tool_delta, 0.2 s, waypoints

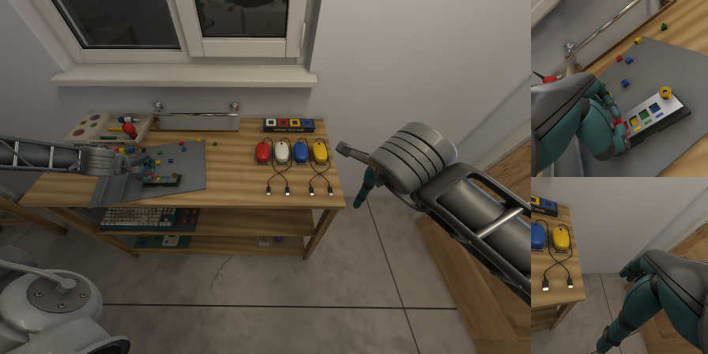R 244 389 267, 0 100 0, 66 0 76, 96, tips 15 -12 123, 21 106 124, 4 106 125, -13 107 122. L -422 584 450, 0 100 0, 0 0 -100, 4, tips 18 -32 107, 18 -58 109, 7 -45 63, -10 -42 56. Camera 625, 0 80 61, 100 0 0

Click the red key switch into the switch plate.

L500499501499500501496t500496497i501506497m500500500r500501500
